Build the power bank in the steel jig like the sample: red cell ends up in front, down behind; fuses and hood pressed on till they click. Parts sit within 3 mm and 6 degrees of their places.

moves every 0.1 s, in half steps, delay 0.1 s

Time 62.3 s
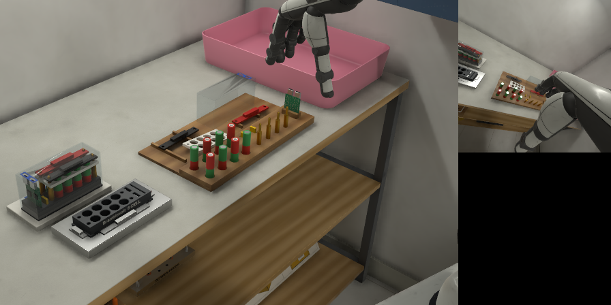C533 R539636536500600501447499585136t521485675i530648677m506649678r482650673l460647646e620570426

hold
Ri499500500m500498500
Ri497500500m500473498r500485502l500497502
Ri494500500m501437479r501441491l502469509
Ri493500499m502424446r502417458l509424494
Rm503447440r503432425l510415454
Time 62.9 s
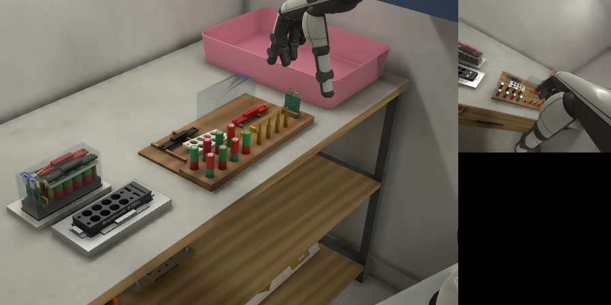C533 R539636536500600501447499585117t521484675i525648677m506597665r483605669l462624654e620570426

Rm502479459r502471436l506448436
Rm501496485l501487452
R500500500m500499492r501500493l500502483
Ri500501500m500500493r501500498l501502492
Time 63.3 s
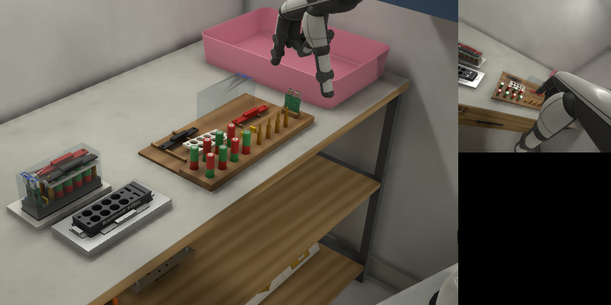C533 R539636536500600501447499585097t521484675i522643678m509562612r485557596l469554590e620570426

R498498504t500506501i500496500m500500495
R496496509500502500500t500511501i500490500
R490504517500504500500t500514501i500488500
R483518523502506501500t500513500i500489500
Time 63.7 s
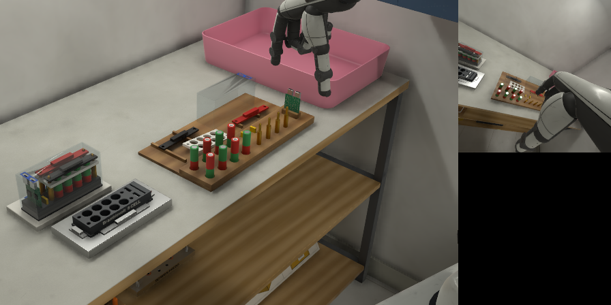C533 R539636537500600501448499585084t522493676i522635678m509562606r486557594l470555585e619570428

R478530529502506501500t500512500i500488500
R476538533502508501500t500512500i500489500
R476542538502508501500t500513500i500489500
R475546535501508503500t500511500i500488500
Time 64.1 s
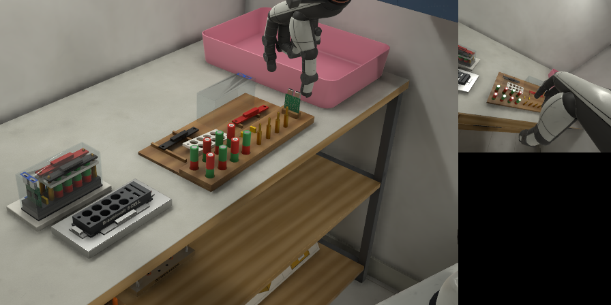C533 R533643544500600501453499588060t522509677i522620678m509562606r486557594l470555585e614569435

R475548535503508503500t500510500i500488500
R475548535504508502500t500510500i500488500
R479546532504508502500t500510500i500488500
R479546532504508502500t500510500i500488500
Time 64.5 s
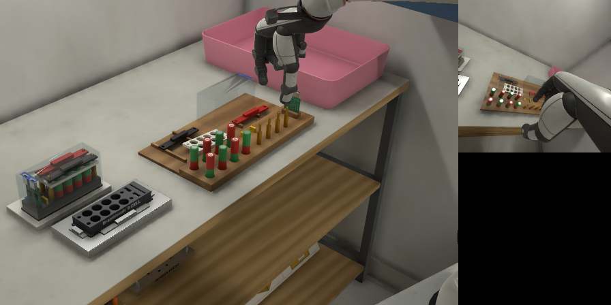C533 R528653552499600502458498591039t522523677i522605678m509562605r486557594l470555585e607569444

R477548531504508502500t499510500i499494500
R478548529502506501500t500510500i499495500
R480546528502506501500t500504499i500493498r499500499
R482548529504508502500t502517496i503478494m500500496r500500496l500501497
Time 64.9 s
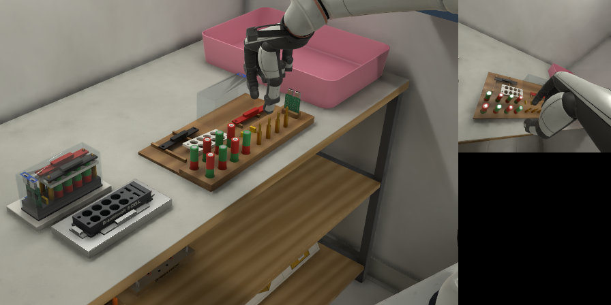C533 R523664559499600502462498593022t521536677i521595678m509562605r486557594l470555585e600570452

R483546527504506502500t500503500i499500500m500501500r500501500l500501500
R486544522504504502500t500507499i500496499m500500499r500501499l500500499
R488538517502504501500t499494502i498511503m500500503r500500502l500499502
R492534514502504501500
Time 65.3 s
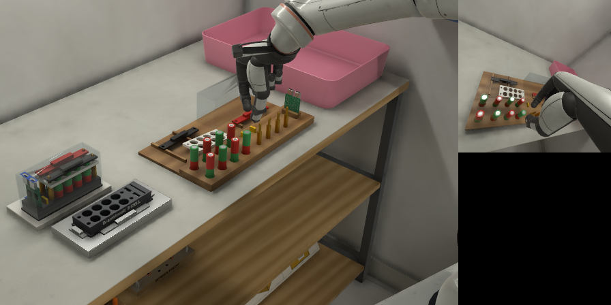C533 R519674565499600503466497594009t522544675i522586676m509562604r486558593l470556584e595572459

R494528508m500500501
R498520504502502501500i500503500m499500500
R502510501
R503502499
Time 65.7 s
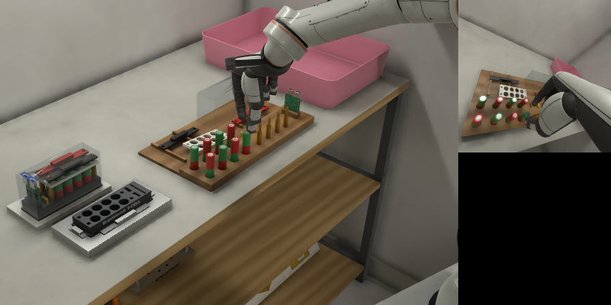C533 R517680566499600504468496595018t521539677i522593678m508562606r486557594l469555585e592574462

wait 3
Ri500501500
Rm499500500
R503496499i501500500
hold
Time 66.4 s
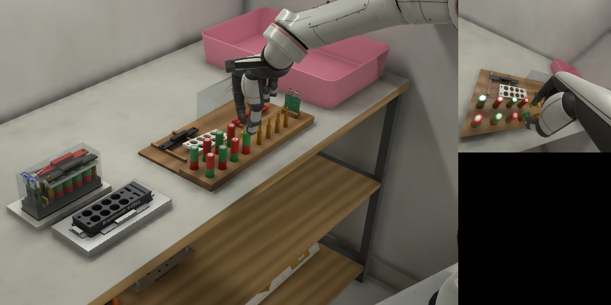C533 R517680566499600504468496595018t521538677i523594678m508562606r486557594l469555585e592573462

Rm499500500
hold
Rm499500500
R503500499i500501500
R504506495i501501500
R505514494
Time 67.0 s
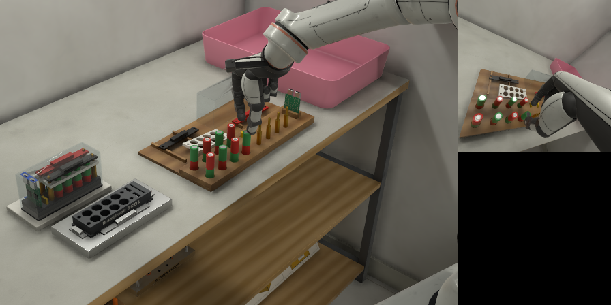C533 R518681566499600504468496595018t521538677i524594678m507562606r486557594l469555585e592573462

R502518495i501501500m499500499
R501518498t500503500i499500500
R502514501t500504500i499498500
R503512499i500499500
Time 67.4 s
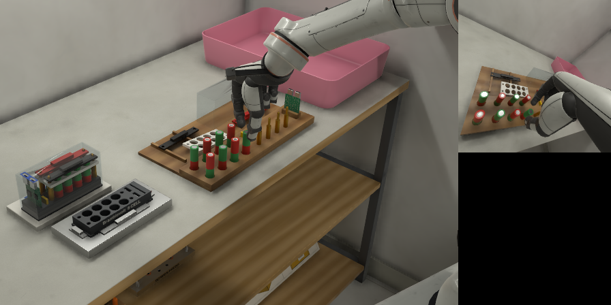C533 R518685566499600504468496595016t521541677i525593678m506562605r486557594l469555585e591574463

R503508499i500498500m499500500
Ri500498500
Ri500498500
R501498498t500504500i501498500m499500501
Rt500505500i501498500
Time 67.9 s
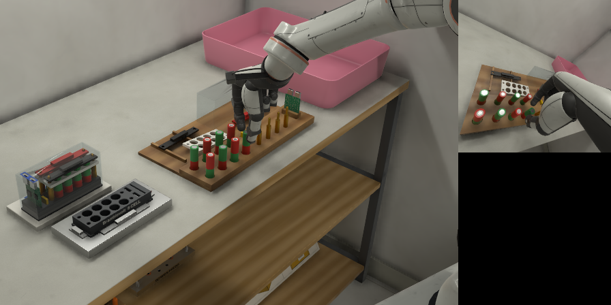C533 R518686566499600504468496595013t521542677i526592678m505562605r486557594l469555585e591574463

Rm499500500
R503498499t500504500i500498500m499500500
Rt500504500m499500500
Rt500504500i501498500m498500500
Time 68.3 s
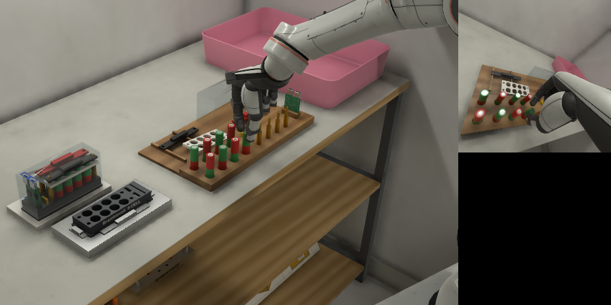C533 R518686566499600504468496595006t522548677i527590678m504562605r486557594l469555585e591574463

Rt500504500i501498500
Rt500504500i501498500
Rt500504500i501496500m499500501
Rt500499500i499496500m500500501
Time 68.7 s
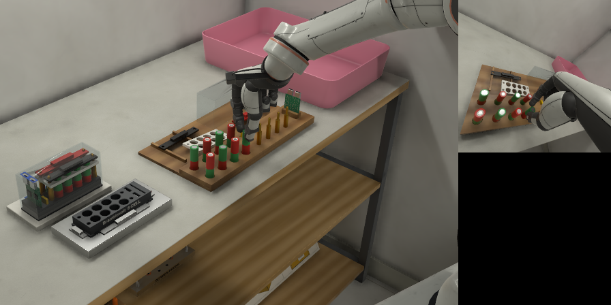C533 R518686566499600504468496595001t522553677i529589679m503561605r486557594l469555585e591574463

Rt500502499i497498499m502500500r500500499l501500499
Rt500507497i497495497m503501497r500501497l501501497
Rt501512496i498492497m503499495r500500496l501501496
Ri499491497m502500495r500500496l501501496
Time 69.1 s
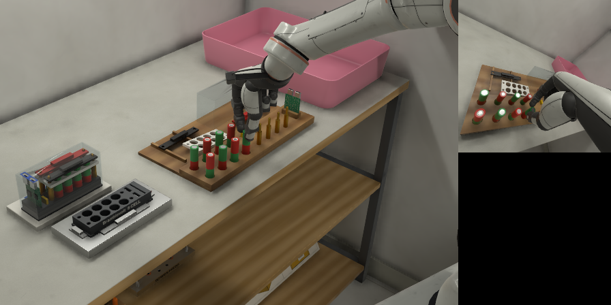C533 R518686566499600504468496595000t521554676i527587678m505562603r486557592l470556583e591574463

Rm501500495r500500496l501501496
Ri499490497m501500496r500500496l501501497
Rm501500496r499500496l500501497
Rt501510497m501500496r499501496l500500497
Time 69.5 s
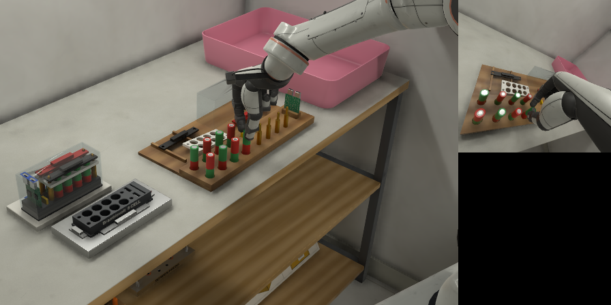C533 R518686566499600504468496595000t521554676i525587678m507561597r486557587l470557578e591574463

Ri500489497m501500496r500501496l500501497
R503496499t501511497m501500496r500501496l500501497
R503484499i500489497m501501496r500501497l500501497
R503468499
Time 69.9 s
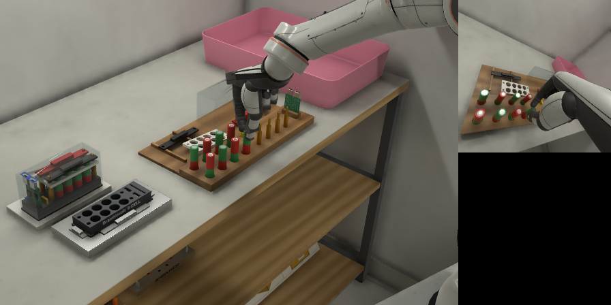C533 R518686566499600504468496595000t520554676i524587678m509562592r486558582l469558574e592574463

R501446498m500502498r499502498l500501499
R497430497
R484418486500496500500
R468420470500492500500t500511497r500502499
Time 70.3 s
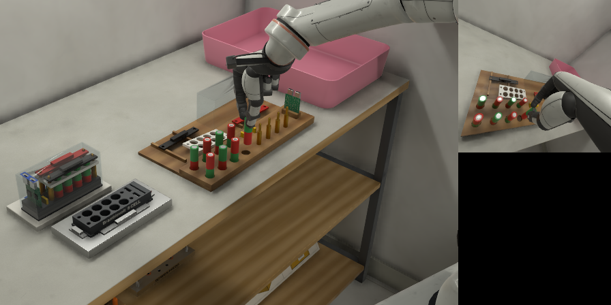C533 R517674565499600504468495595000t520554676i523587678m509564589r486560580l469559573e595572458

R449432453500490500500
R433444439500488500500
R425460433498486499500
R421472431498484499500
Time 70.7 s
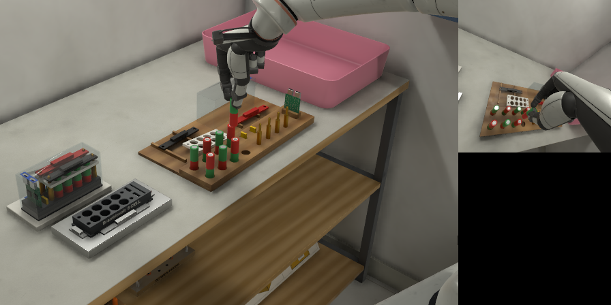C533 R505660554498600505460495592000t518554676i523587678m509564589r486561579l469560573e595571454

R420478429497484501500
R419484428499484502500
R420490429499484502500
R419494428497484501500
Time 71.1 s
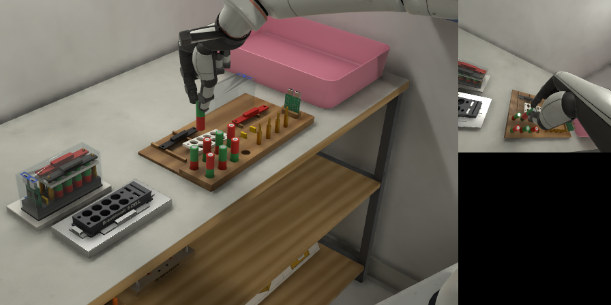C533 R487656539498600505450495586000t518554676i523587678m509564589r486561579l469560573e591572452

R422498429497484501500
R422502429499484502500
R420506429499484502500
R420512429499484502500t500510496
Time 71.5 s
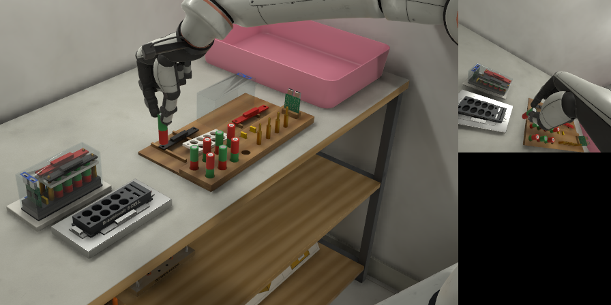C533 R469656523498600504440496580000t518554676i523587678m509564589r486561579l469560573e583574452

R423518432499484502500
R425524433499484502500
R425534433498484504500
R433544441498486504500
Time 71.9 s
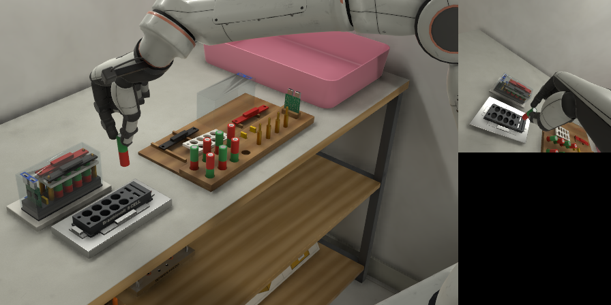C533 R451661508499600504431496572000t516554675i523587678m509564589r486561579l469560573e573578452

R450552455499490502500
R469554471499494502500
R485542484
R497528497
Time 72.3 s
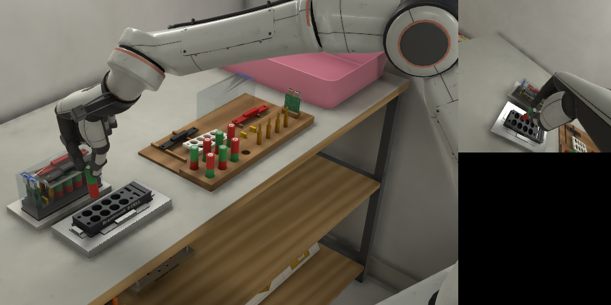C533 R441672499499600503426497567000t516554675i523587678m509564589r486561579l469560573e566582452

hold
R504502502
hold
hold
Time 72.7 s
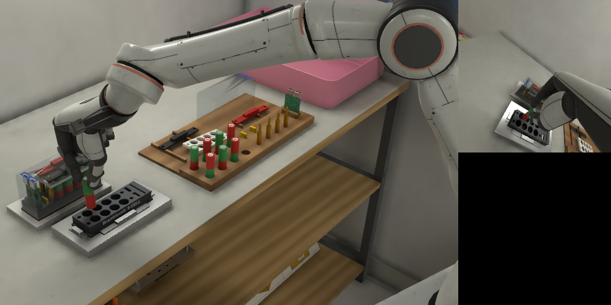C533 R440675499497600503426496567000t516554675i523587678m509564589r486561579l469560573e565582452

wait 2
R503498499501500503500
R501502498503500508500
R500506496504500511500
R500506491502500510500
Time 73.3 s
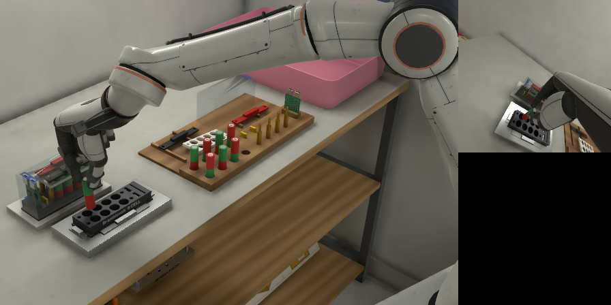C533 R440676499494600504426493567000t516554675i523587678m509564589r486561579l469560573e567581451

R499506493
R502508496
R503508499
R503506499
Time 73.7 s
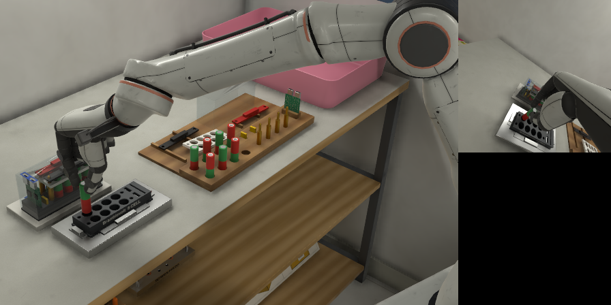C533 R439678498491599505427490567000t516554675i523587678m509564589r486561579l469560573e567581451

R502506501
R503506499
R503506499
R503506499
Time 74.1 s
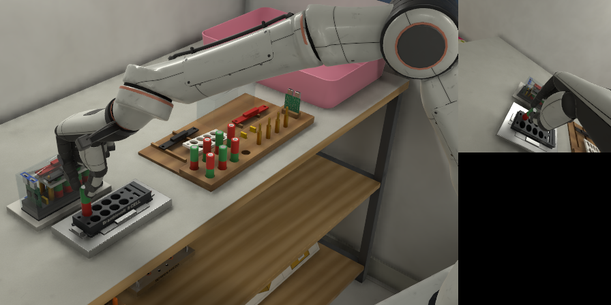C533 R439680498491599505427490567000t516554675i523587678m509564589r486561579l469560573e566582451

R503508499
R503508499
R502506501
R502504501
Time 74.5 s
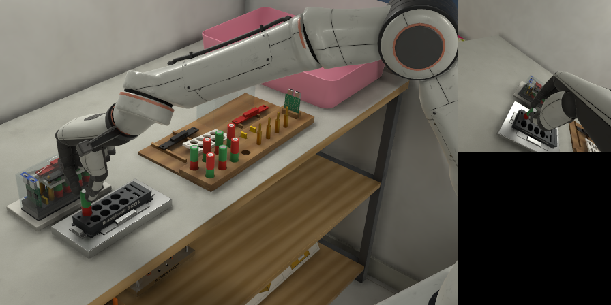C533 R439682498491599505427490567000t516554675i523587678m509564589r486561579l469560573e565582452

R503502499
hold
hold
hold
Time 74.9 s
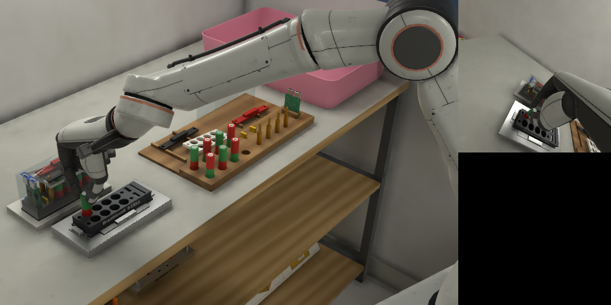C533 R439683498491599505427490567000t516554675i523587678m509564589r486561579l469560573e565582452

Rt502506499i501493498
Rt500501500i500499500
Rt500499500i500501500
Rt500499500i500502500
Rt500498500i500502500
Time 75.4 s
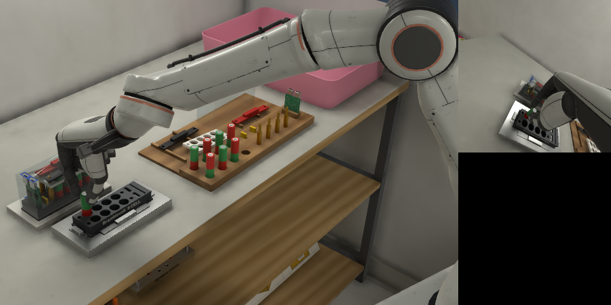C533 R439683498491599505427490567003t516552676i523588678m509564589r486561579l469560573e565582452

Rt500498500i500502500
Rt500497500i500503500
Rt503493500i499502500m500498507r500498506l501497504
Rt504493500i499500500m500499506r500498505l500498504
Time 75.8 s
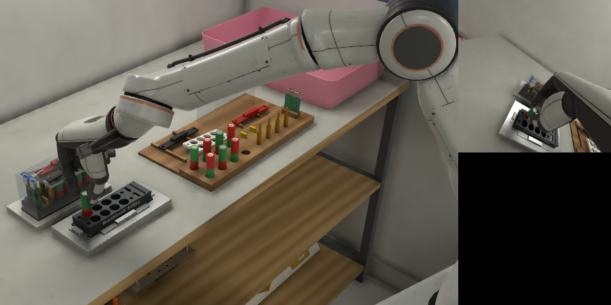C533 R439683498491599505427490567008t516548676i523592678m509563591r486560581l469559574e565582452

Rt504495500i499498500m500499506r500497509l501498507
R502494501m500500503r500500506
R502482501t502499501m500497506r500500505
R507464503m500498506r500500503l500500502
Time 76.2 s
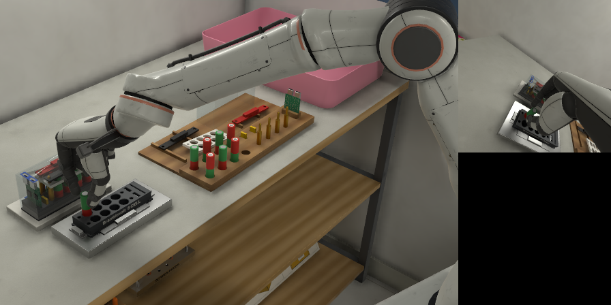C533 R439682498491599505427490567011t520543676i522590678m509561598r486559590l469557580e565582451

R518446515m500499505r500500503l500500502
R532436530500502500500r500499502l500500502
R549440551501506498500m500501502r500499502l501500502
R564448567499506497500t500496500i499504500m500501502
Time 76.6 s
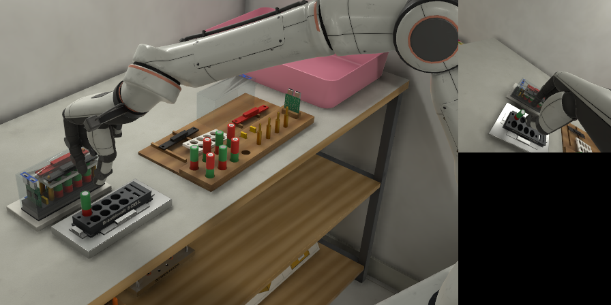C533 R446670505491599506428490569011t521543677i522590678m509560603r486558593l469556583e572578452

R571458576499508497500t500490500i499510500m500501502l501499501
R574468578498508499500t500485500i499514500m500501502l500499501
R576476579499508497500t500487500i500513500m499501501
R577480581499508497500
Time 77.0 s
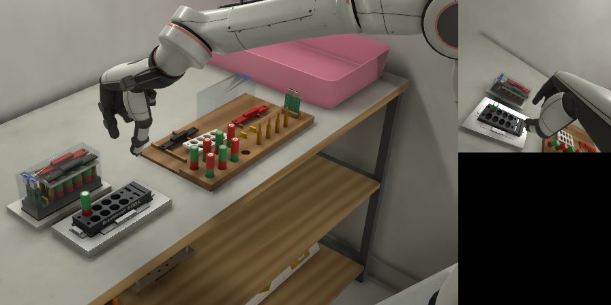C533 R461662522492600505432491573033t521529677i521604678m509561605r486557594l470555584e582575454

R574488578499508497500
R575492581501508498500
R577498581502508496500
R577502581500508496500t501508500i500496500
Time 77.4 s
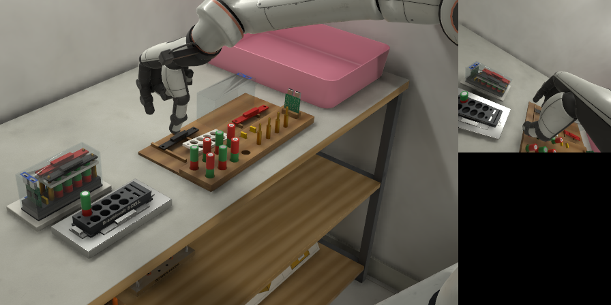C533 R478661539494600505436493576037t521526677i522607678m508561605r486557594l470555584e588573456

R575504581499508497500i500490500
R575510581501508498500t500507500i500488500
R576516579501508498500t500505500i500495500
R574526578501508498500t499505500i499495500
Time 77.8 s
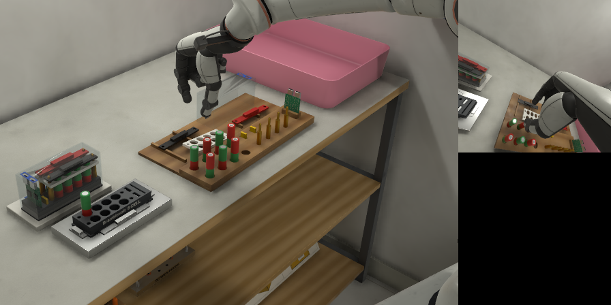C533 R494664557495600504440494580023t522535677i522597678m508561605r486557594l470555584e590574460

R573536575501508498500t500501499i500498499
R563546564501506498500t500505499i500493499m500500499r500500499l501500499
R548552548501506498500t500501500i500498500m500501500r499500500l501500500
R530552531t500505499i500495499m500500499r500500499l500500499
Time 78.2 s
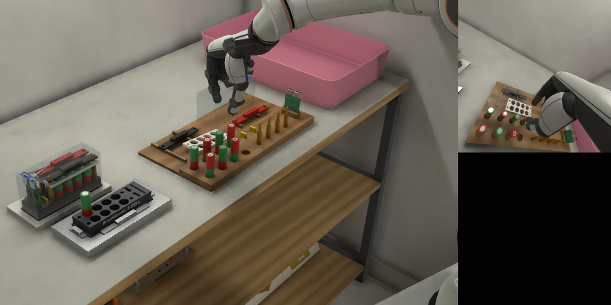C533 R507673571497600503444495583017t522539676i522593678m509561604r486557593l470555584e590575467

R516542514t501509498i501491498m500500496r500500496l500500496
R505524502t500499500i499501500m500500501r500500501l500500501
R501508498r500500502
hold
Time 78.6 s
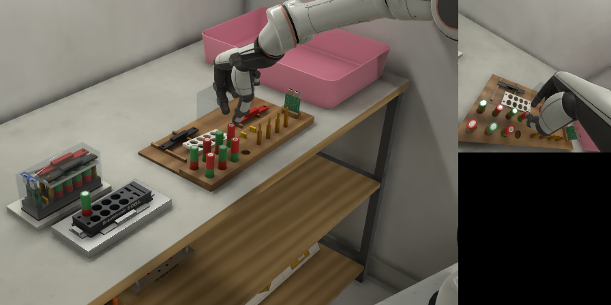C533 R509680573497600504445495583015t522541676i522593678m509561604r486557593l470555584e589577469

Ri500501501
hold
R503502499
R503510497
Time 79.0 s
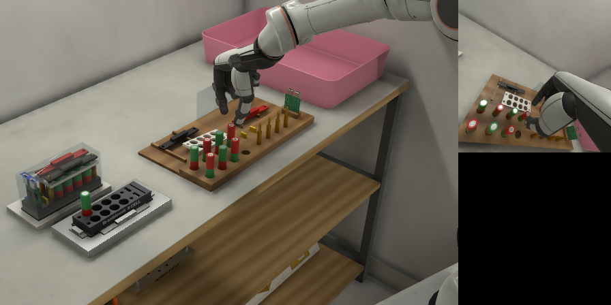C533 R509680573497600504445495583018t521539676i522594679m509561605r486557594l470555585e589577469

R503518497
R501520498
R501518498t500504500i500496499
R501516498t500503500i501495499m499500500r500500499l501500499
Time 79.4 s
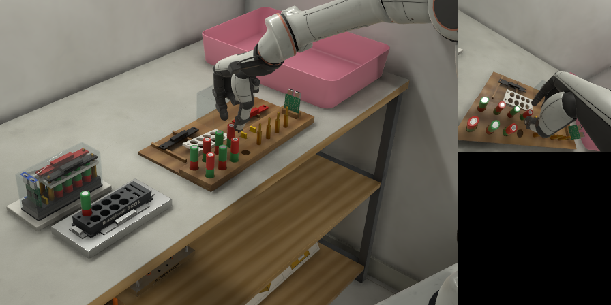C533 R509685573497600504445495583017t521540676i522593678m509561605r486557594l470555585e588577470

R502512501t500500501i500498499r499500500l501500500
R503508499t500499500r499500500
R503502499t500505499i500496499m500500499r500500499l500500499
Rt500502500i500499501m500500501r501500500l500500501
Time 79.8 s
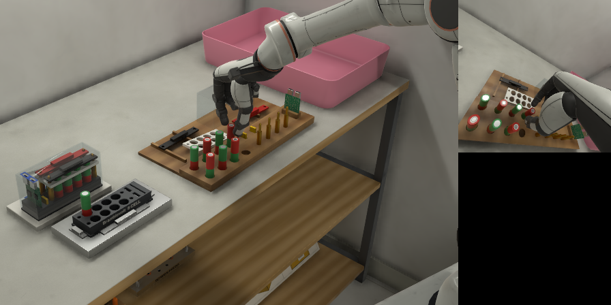C533 R509687573497600504445495583013t521542676i523590677m508561605r485557594l470555584e588578471

Rt500504499i501499500m499500500r500500499l500500499
Rt500499501i500502501m499501501r500500501l500500501
Rt500503500i501496500
Ri500497500
Rt500505500i501495500l501500500
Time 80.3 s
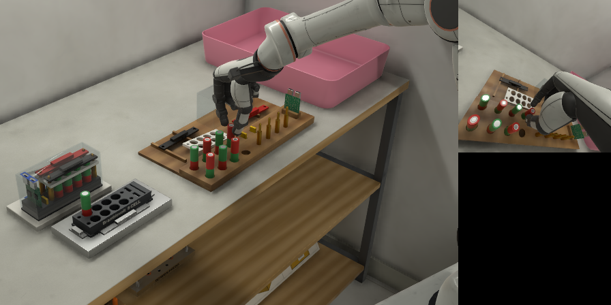C533 R509687573497600504445495583008t522546676i524587678m507562605r486557594l469555585e588578471

Ri501496500
Rt500504500i501496500
Rt500501500i499499500
Rt500505498i499495498m500500498r500500498l500500499
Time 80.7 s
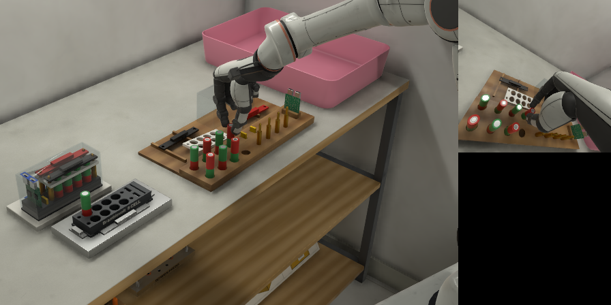C533 R509687573497600504445495583004t522548677i525585679m507562606r486557594l470555585e588578471

Rt501509497i500490497m501500495r500500496l501500496
Rt501512496i501488496r500500496
Rm501500495r500500496l501501496
Rt501512497m500500496r500500496l501501496
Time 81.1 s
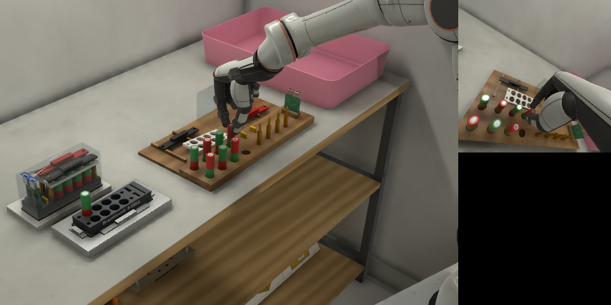C533 R509687573497600504445495583002t521549676i524583678m508562600r486557590l470556581e588578471

Ri500489496m501500496r500500496
Rm501500496r500501496l500501497
Rm501500496r500501496l500501497
R503488499m500500496r500501496l500501497
